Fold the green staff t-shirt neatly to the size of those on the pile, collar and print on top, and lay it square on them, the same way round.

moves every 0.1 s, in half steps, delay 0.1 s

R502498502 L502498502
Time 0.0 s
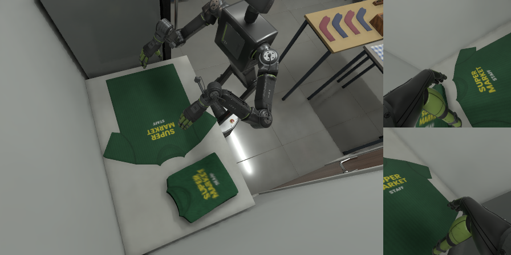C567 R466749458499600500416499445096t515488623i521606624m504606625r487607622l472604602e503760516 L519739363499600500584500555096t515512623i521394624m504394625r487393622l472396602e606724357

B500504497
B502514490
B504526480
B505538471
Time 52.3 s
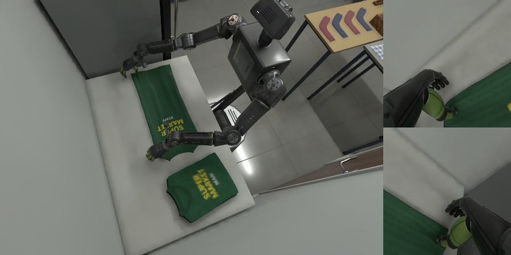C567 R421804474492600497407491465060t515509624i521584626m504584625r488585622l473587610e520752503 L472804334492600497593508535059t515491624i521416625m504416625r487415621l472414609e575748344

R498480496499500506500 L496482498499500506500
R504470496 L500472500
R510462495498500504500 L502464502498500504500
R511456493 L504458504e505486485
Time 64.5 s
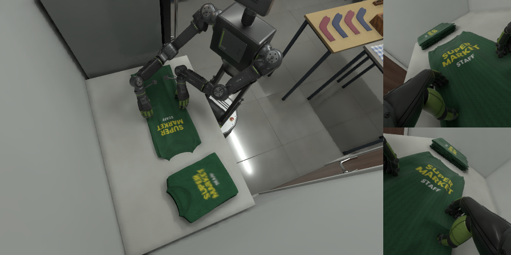C567 R458809406506600498535496406055t515511624i521580626m504581625r488577622l473579609e490756486 L505810424481598490465503594069t515495625i521411625m504411625r487409622l472409608e566752411

Rt500503500m500497500l500498500 Li500502500m500501500r500506499l500505501
Rt500503500 Lt500496500i500504500m500502500r500508500l500506501
Rr500499500 Lt500491500i500507500m500503500
Rt500506500i500498500m500497500l500499500 Lt501485499i500509500m500505500l500502500
Rt501519498i500492499m500494499 Lt501471496i499514499m500509499r500505500l500502500
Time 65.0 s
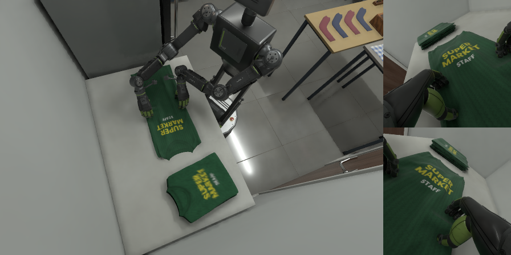C567 R458809406506600498535496406054t515511624i521579626m504580625r488575622l473577609e490756486 L505810424481598490465503594064t515494625i521417625m504413625r488414622l472415609e566752411

Rt502534493i500484497m500490498r500499500 L504508498t503459490i499520497m500514498r500507500l500504500
Rt504542487i500479495m500487497r500497500l500497500 Lt502462488i499521496m500517498r500512500l500509500
Rt503533487i500481495m500486497r500493500l500493500 Lt502475490i500519495m500517498r500516500l500513500
Rt502519492i500485496m500487498r500491500l500491500 Li500515496m500515498r500508500l500513500
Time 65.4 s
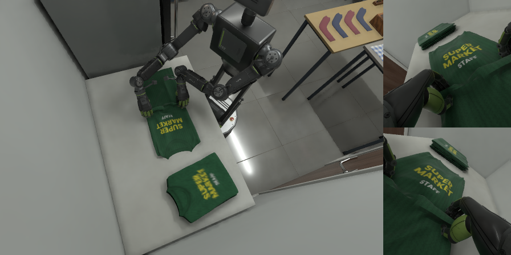C567 R458809406506600498535496407007t517545617i521564623m504569623r488571622l472573610e491757486 L505810423482598489465504593005t518454617i520437623m504430623r488422621l472425609e566752411

Ri499484496m501489499r499492500l500492500 Lt501487494i500516495m500512498r500505499l500510500
Rt501516493i499483495m501489498r499494500l500494500 Lt501485493i499517495m500510498r500505499l500508500
Rt501518491i499481494m501489497r500494500l500494500 Lt501483492i499518494m501510498l501506500
Rt502520490m500489497 Li499519494m501510498l501505500
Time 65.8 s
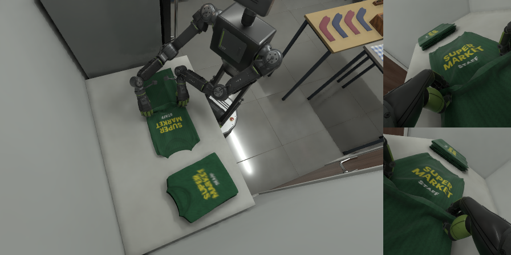C567 R458809406506600497535495407004t518545619i521563624m504564624r487563622l472565610e491757486 L505810424482598488465504593002t518455618i520439624m504437623r488427620l472436609e566752411

Rt502521489i499480493m500489496r500496499l500496500 Lt502481491i500520493m501510498r500503500
Ri499480493m500489497r500496499 Lt502480490i500520492m500511497l500503500
Rt502522488i500479492m500489496r500496499l500498500 Lt502479489i500521492r499503500l500503500
Ri501479492m501489496r500496500l500498500 Lt502478488i500522491m500512496l500503500
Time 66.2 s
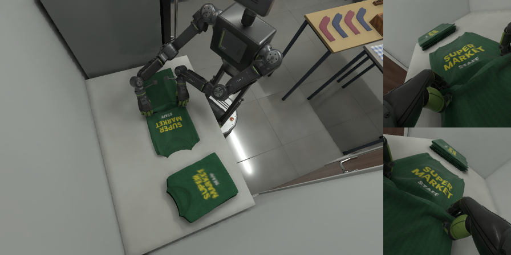C567 R458809406506600497535495407002t518544619i520562625m504561624r487559622l472560610e491757486 L505810424482598489464504593001t518455619i520439625m504439624r488430620l473441609e566752411

Rt502523488i500478492m501489496l500498500 Lr500503500
Rt501524487m501489496 Lt501477488i498522491r500503500l500502500
Rr500497499l500499500 Lm501512496
Ri500478491m500488496l500499500 Li497523491r500503500
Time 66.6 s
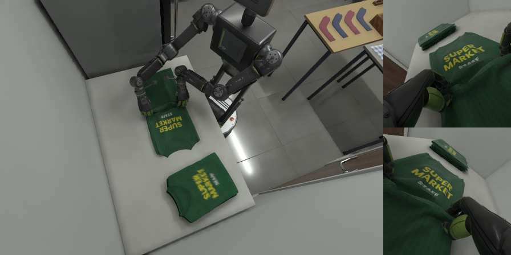C567 R458809406506600497535495407002t518544620i520562625m504560624r487558622l472558610e491757486 L505810424482598489465504593000t518455620i519439625m503440624r488433621l472443609e566752411

Rt502525487r501497499 Lt503477487i502524490r500503500l500501500
Ri500477491r501497499l501499500 Lt503476487r500503500
Rt502526486r500497499 Li500524490m501512496r500503500l500501500
Ri501476491m501488495r500497500l500498500 Li492522490m501512495r500503500l500501500
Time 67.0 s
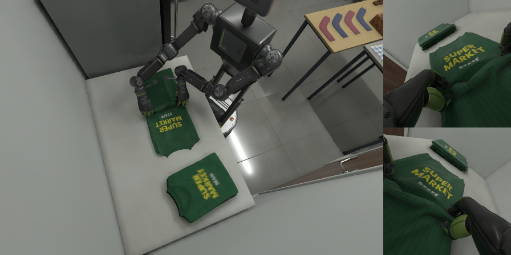C567 R458809406506600497535495407001t518544620i517562625m503559625r487556622l473557610e491757486 L505810424482598489465504593000t520455620i525440626m504440625r488436621l472445609e566752411

Rr500497500 Lt500475486i494524490r500503499
Rt502527485 Lt503475486i503525490r500503499l500501500
Ri500476490m502488495r500497499
Rl500499500 Lt501474485i498525489m500512495l500501500
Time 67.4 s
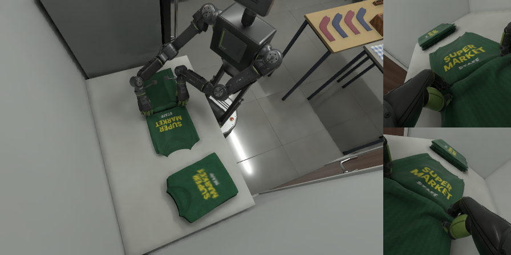C567 R458809406506600497535495407001t520544621i522561626m504558625r487555623l472555610e491757486 L505810424482598489465504593000t519455620i520440626m504441625r488438620l472446609e566752411

Lr500502500
Rm500488495r501497499
Rt498529484
Lt501473485r500502500
hold
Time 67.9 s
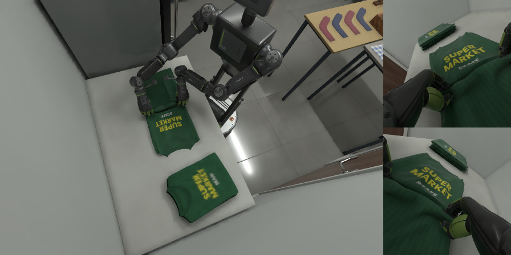C567 R458809406506600497535495407001t523543621i527561626m504558625r487554622l472554610e491757486 L505810424481598489465504593000t519455620i521440626m504442625r488440620l472447609e566752411

Lr500502500
Lm501512495r500502500l500501500
Rm501488495 Lr500503499
hold
R503506506 Li498526489
R502498504 L502498502
R504490502i493476490 L504488500m501513495
R504478498l500499500 L504480496t501472484i497526488
